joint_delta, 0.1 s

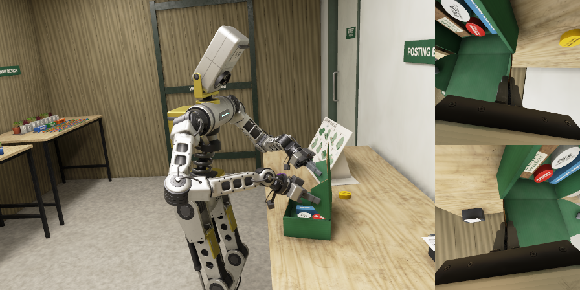R joints 20 59 -37 115 44 -33 15, 504 -208 961, 73 44 -52, -53 85 -3, 2. L joints 26 34 -49 120 9 -58 37, 490 69 961, 78 -36 -51, 44 90 3, 2. Torso joints 471. Base. Camera 641 -1360 1476, -38 89 -25, 93 37 -8

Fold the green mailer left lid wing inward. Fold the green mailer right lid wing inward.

R417396569556258376671498 L457402497491330400580498 B500500500
